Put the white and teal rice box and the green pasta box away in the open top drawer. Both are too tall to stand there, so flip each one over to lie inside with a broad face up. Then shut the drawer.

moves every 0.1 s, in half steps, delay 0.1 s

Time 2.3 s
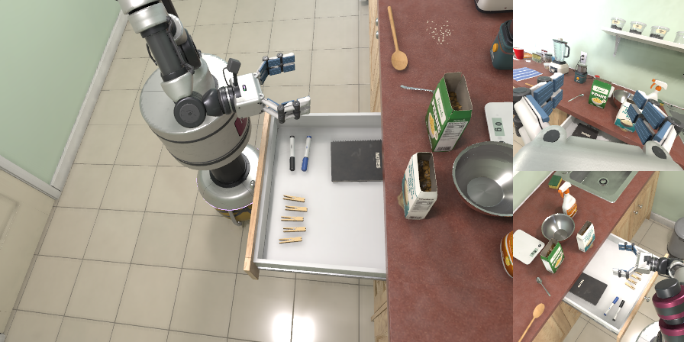C560 R499659393597507521521500402120e416595432

hold
R500504503497494500500
R500512507492484501500
R499518512486474502500
R498522513483466502500
R495528516479460502500
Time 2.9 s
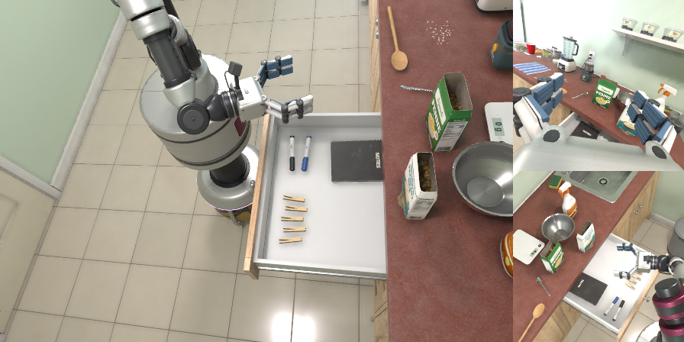C560 R499661394594510533533494406120e418596428

R495534516476454502500
R494538518472448501500
R492540517470446500500
R491540516470446500500
R489540514470446500500
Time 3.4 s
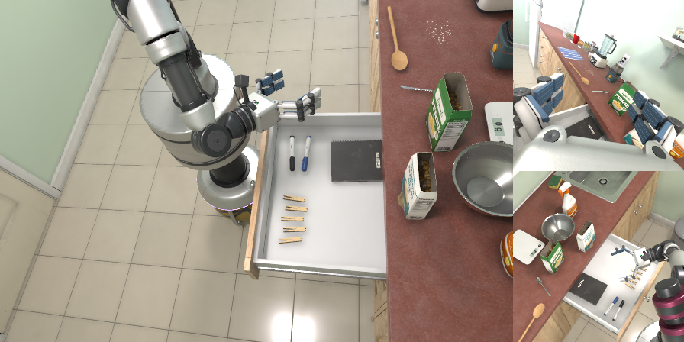C560 R497671399570524568572473435120e426603413

R491540516470446500500
R492538514473444500500
R492538511473444500500
R493538510476444499500
R493536510477444500500
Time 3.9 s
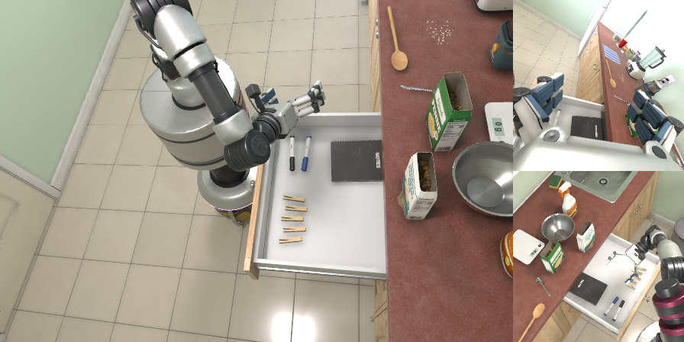C560 R494681402532542585591463484120e437610406

R492534511477442500500
R494532508479442502500
R495530506480440500500
R499530504482440501500
R500528503480440503500
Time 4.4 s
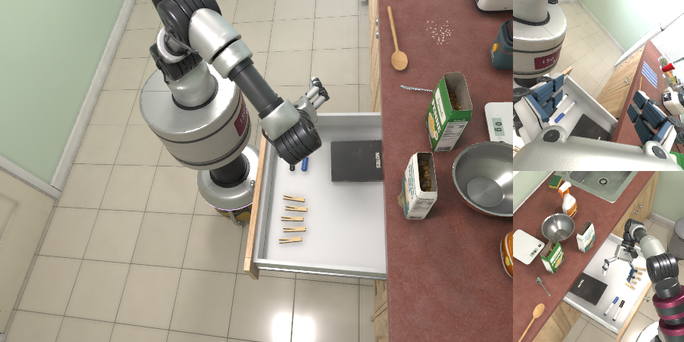C560 R493689404488557581586465537120e450616406

R502526504482440504500
R504522501482442504500
R508522499484442505500
R511520496484442505500
R514518495484440505500
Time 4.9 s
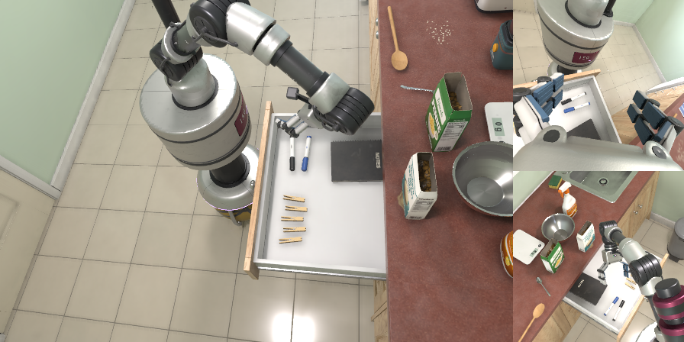C560 R494694404453566559560475576120e461621411

R518514493484440505500
R523514490482440504500
R528512486483440502500
R530510483485440504500
R534508481485440504500
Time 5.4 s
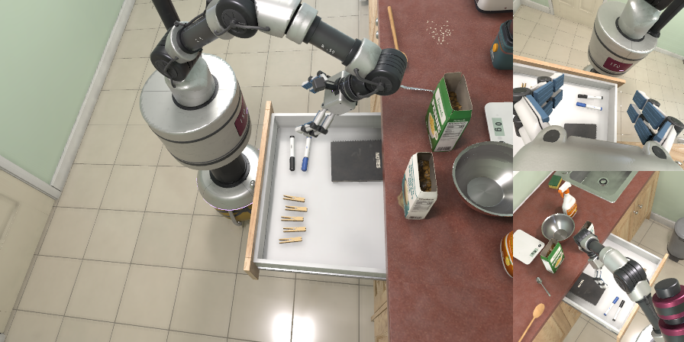C560 R500698400429569513509490599120e474627423

R541508476485438504500
R545506474486438502500
R550504470487438500500
R557500468487438500500
R562500464488438499500
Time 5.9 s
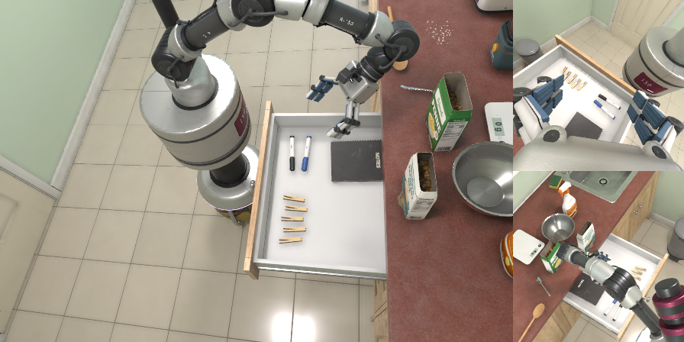C560 R510699394432567472462500593120e479629432

R567498460490438500500
R570496460492438501500
R574494461492438501500
R579494462493438502500
R583490462493436502500
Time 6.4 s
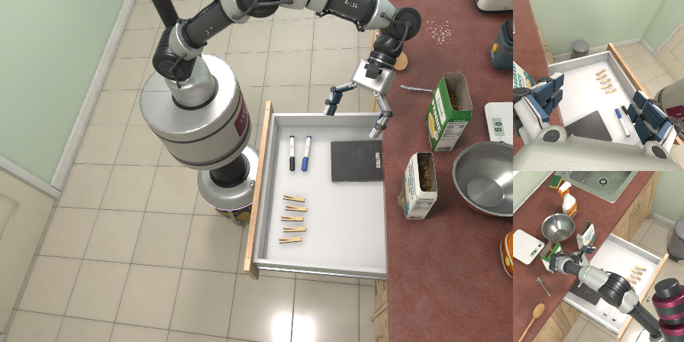C560 R528698385456563436420505560120e480629439

R584490465495436504500
R584490468495438504500
R579490472498440503500
R576492475498444503500
R566492479498450503500
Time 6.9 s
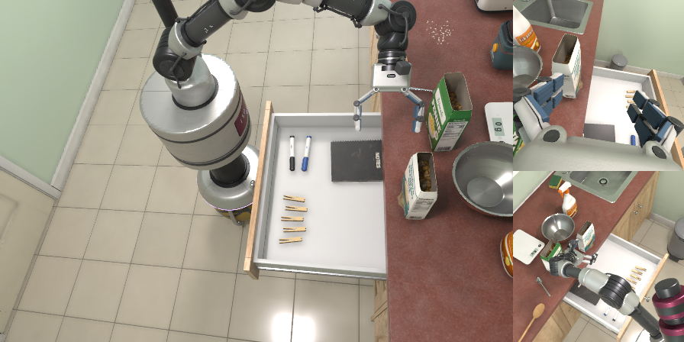C560 R550695377495559419400502507120e478626440

R558496483498458503500
R544498485499466502500
R533502482499474502500
R518504486500482500500
R509504492
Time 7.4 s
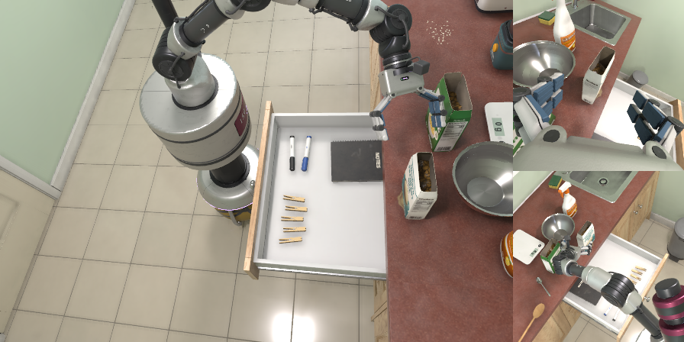C560 R561694373515557419402499481120e477625439

hold
hold
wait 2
R500502497
R503512482
R508526463
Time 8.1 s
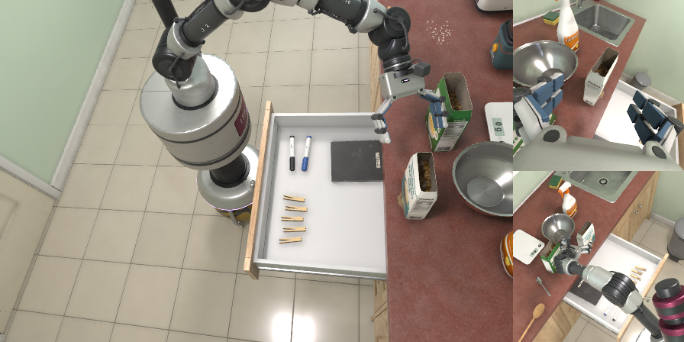C560 R561695373517558420402500479120e477625438

R511536448500502500500
R513540442500502500488
R512538444
R511538446498500499474
R509532454
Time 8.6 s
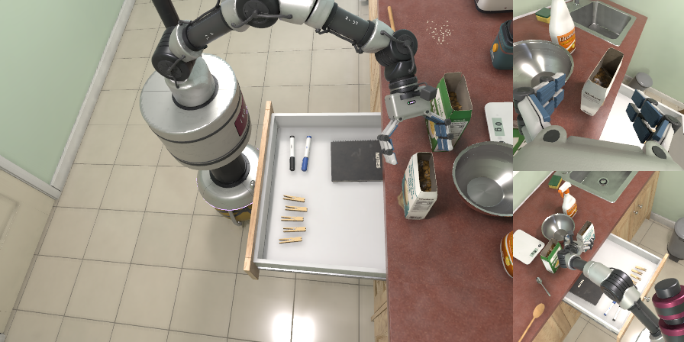C560 R564704360516558420402500480110e482634431

R506526465
R504514481
hold
hold
R500500500500500500460
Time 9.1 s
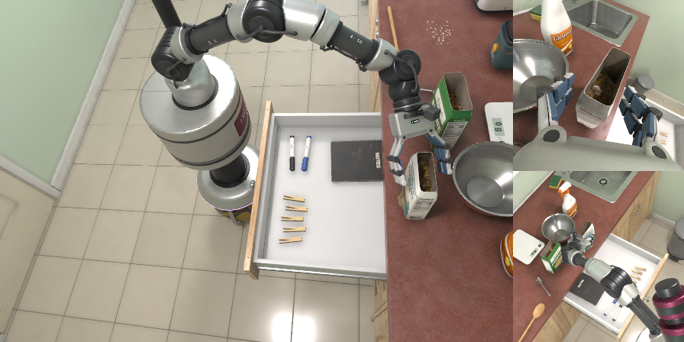C560 R565708353516557420402500480093e483638428

R500500500500500500460
R500500500500500500460
R500500500500500500460
R500498500500500500460
R500500500500500500465
